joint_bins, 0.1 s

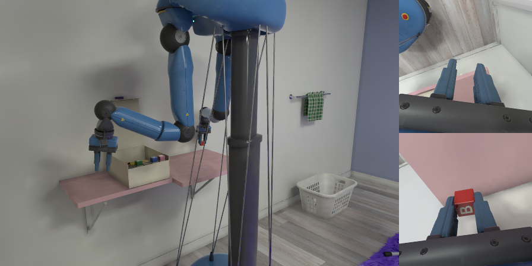R joints 42 11 78 3 -75 -12, 440 -529 78, 20 -13 -97, 52 86 -1, 29. L joints 60 -10 126 10 -110 -106, 263 456 211, 19 0 -98, 75 64 15, 30. Torso joints 824. Base. Camera -609 1116 556, 53 -82 -21, -84 -54 -1

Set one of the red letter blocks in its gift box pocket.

125 122 141 130 121 120 52 128 128 128 128 128 128 81 128 128 128 128
